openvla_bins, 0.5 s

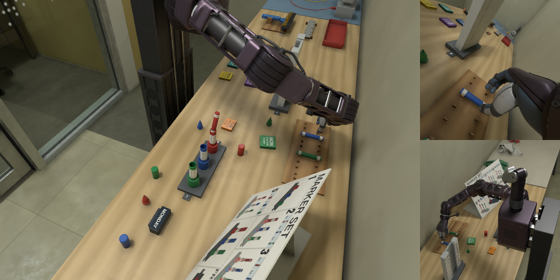R 379 -44 903, -5 61 79, 39 -72 58, 32, tips 12 17 105, 20 62 105, 5 61 105, -8 33 56, -18 33 50. Base. Camera 695, 2 -69 -73

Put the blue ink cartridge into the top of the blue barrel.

127 127 128 128 128 128 100 128 128 128 128 128 128 128 128 128 128 128 128 128 128 128 133 125 133
